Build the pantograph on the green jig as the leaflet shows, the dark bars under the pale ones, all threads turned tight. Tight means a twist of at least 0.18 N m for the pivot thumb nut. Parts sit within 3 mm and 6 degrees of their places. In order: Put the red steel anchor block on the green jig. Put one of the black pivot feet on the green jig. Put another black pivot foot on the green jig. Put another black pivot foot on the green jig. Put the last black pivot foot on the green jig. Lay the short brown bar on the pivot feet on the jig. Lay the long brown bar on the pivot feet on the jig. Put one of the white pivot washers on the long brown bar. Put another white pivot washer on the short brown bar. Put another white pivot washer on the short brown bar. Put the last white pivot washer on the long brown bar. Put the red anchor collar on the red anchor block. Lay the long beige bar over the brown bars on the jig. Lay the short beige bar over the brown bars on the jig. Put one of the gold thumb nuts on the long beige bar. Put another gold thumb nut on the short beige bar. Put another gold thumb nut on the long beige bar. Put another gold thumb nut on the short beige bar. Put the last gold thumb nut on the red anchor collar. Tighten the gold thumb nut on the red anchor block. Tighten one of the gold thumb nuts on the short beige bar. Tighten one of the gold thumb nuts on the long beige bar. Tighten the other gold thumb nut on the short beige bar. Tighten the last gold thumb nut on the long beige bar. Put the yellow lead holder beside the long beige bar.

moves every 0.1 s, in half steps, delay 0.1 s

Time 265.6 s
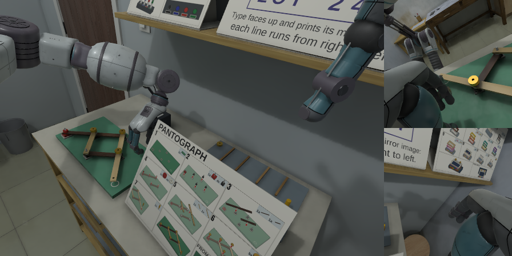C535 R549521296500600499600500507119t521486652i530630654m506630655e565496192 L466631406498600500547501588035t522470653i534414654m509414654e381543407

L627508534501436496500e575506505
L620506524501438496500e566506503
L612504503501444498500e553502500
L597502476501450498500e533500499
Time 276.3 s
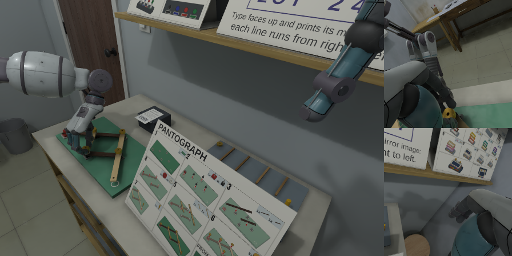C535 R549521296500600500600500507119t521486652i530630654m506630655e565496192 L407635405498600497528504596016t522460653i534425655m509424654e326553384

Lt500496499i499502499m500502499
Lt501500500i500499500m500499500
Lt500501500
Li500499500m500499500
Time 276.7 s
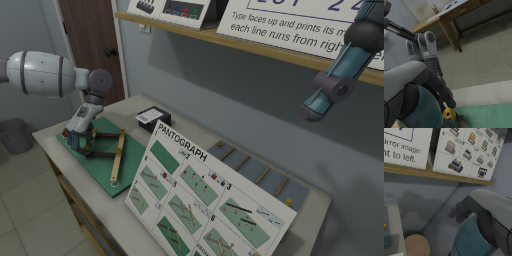C535 R549521296500600500600500507119t521486652i530630654m506630655e565496192 L407635405497600497528504596018t522461653i534423655m509423654e326553384

Lt500501500m500499500
Lt500502500i500498500m500498500
Lt500507500i500492500m500493500
Lt499507500i500491500m500491500
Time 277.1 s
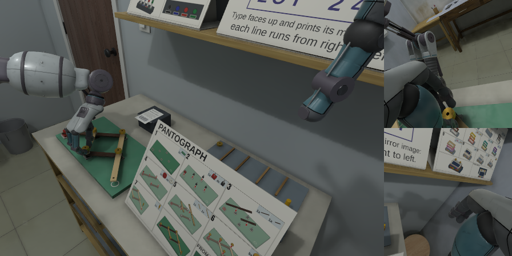C535 R549521296500600500600500507119t521486652i530630654m506630655e565496192 L407635405497600497528504596021t522463653i534422655m509421654e326553384

Li500494500m500494500
Li500499500m500499500
hold
L500498500
L500486500
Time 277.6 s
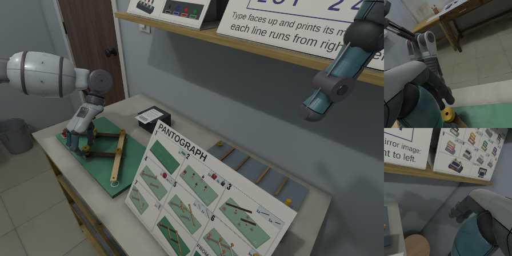C535 R549521296500600500600500507119t521486652i530630654m506630655e565496192 L407635405497600497528504596035t522470653i534414655m509414654e326553384

L500472500
L511466502
L524468505502496500500
L554474510500486500500
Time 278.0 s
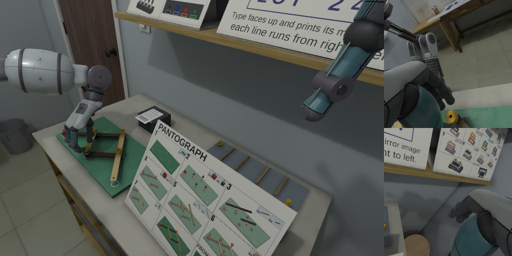C535 R549521296500600500600500507119t521486652i530630654m506630655e565496192 L408631405497600497528503596035t522470653i534415655m509415654e326553384

L582482518500478500500
L606490523500472500500
L618496524501466498500
L623500525501462498500e576484544
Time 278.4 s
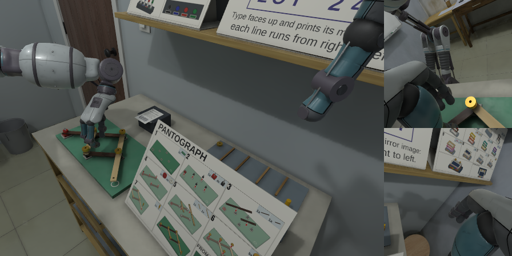C535 R549521296500600499600500507119t521486652i530630654m506630655e565496192 L423626408497600497515503599035t522470653i534415655m509415654e335551390

L623502525501460498500e578478544
L625502525501458498500
L623504525501456498500
L623506525503454497500
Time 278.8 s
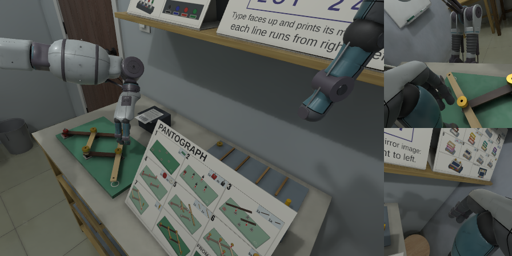C535 R549521296500600499600500507119t521486652i530630654m506630655e565496192 L448626413498600497486503599035t522470653i534415655m509415654e352547399

L623508525503452495500
L623508525503450495500e569490521
L623508525503450497500
L623508527503450497500
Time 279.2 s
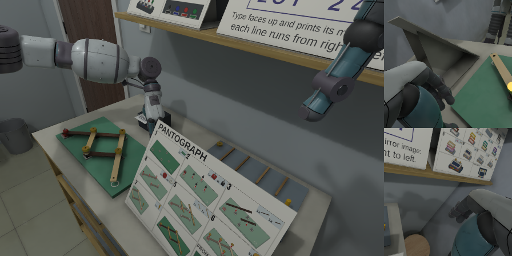C535 R549521296500600499600500507119t521486652i530630654m506630655e565496192 L473628418499600497455502589035t522470653i534415655m509415654e367546404

L623512527503452497500e569496513
L622512529503454497500e575496512
L622512529505456497500e576496509
L622512531505458497500e581494506
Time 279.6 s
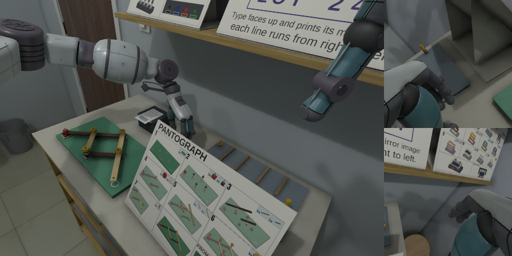C535 R549521296500600499600500507119t521486652i530630654m506630655e565496192 L499630423499600498428501569035t522470653i534415655m509415654e384545407

L622512531503462497500e591498504
L616510533503466497500e590500500
L606514531503472497500e587504496
L584510526503478497500e570500494
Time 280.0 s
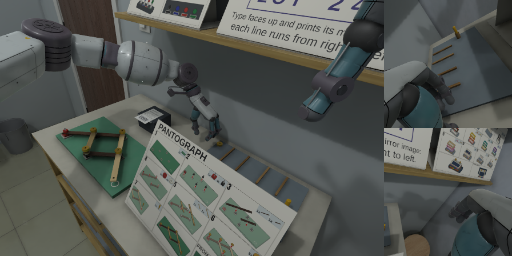C535 R549521296500600499600500507119t521486652i530630654m506630655e565496192 L524632430499600498412500547035t522470653i534415655m509415654e403544408

L557508518503486497500
L529502512
hold
L500500502502498500500
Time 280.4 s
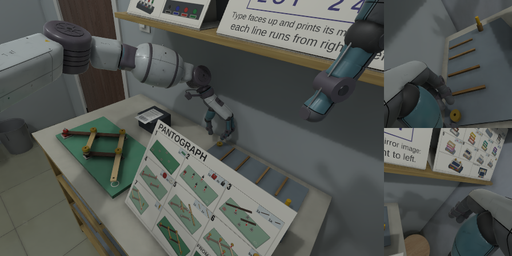C535 R549521296500600499600500507119t521486652i530630654m506630655e565496192 L537633433500600499407500537035t522470653i534415655m509415654e415545407

hold
hold
L508514498
L515526494
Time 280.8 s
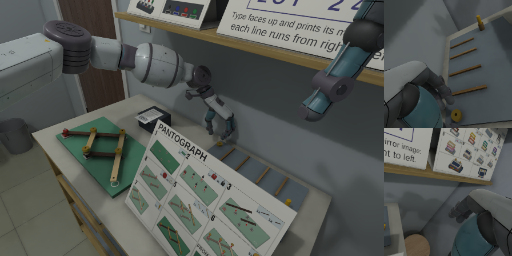C535 R549521296500600500600500507119t521486652i530630654m506630655e565496192 L537633434500600500407500536035t522470653i534415655m509415654e415545407

L519536492
L515534494
L509534496
L503530497e508512498
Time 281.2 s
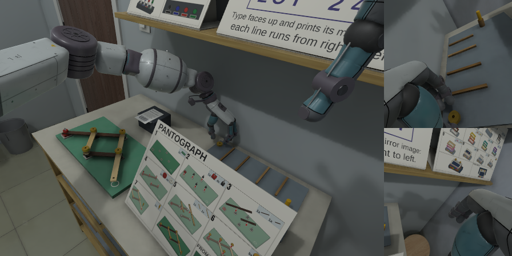C535 R549521296500600500600500507119t521486652i530630654m506630655e565496192 L540639432500600500407500536035t522470653i534415655m509415654e419548407

L500522498e504508499
L500514500e504504499
hold
L500502500
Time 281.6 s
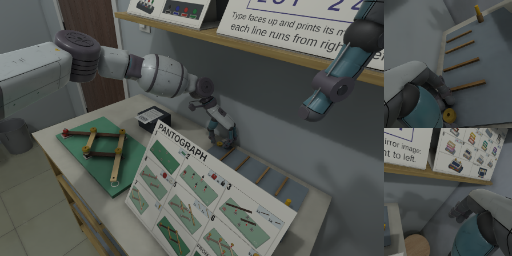C535 R549521296500600500600500507119t521486652i530630654m506630655e565496192 L541644432500600500407500536035t522470653i534415655m509415654e420551406

hold
hold
Lt500499500i500502500
Lt500495500i500505500m500504500
hold
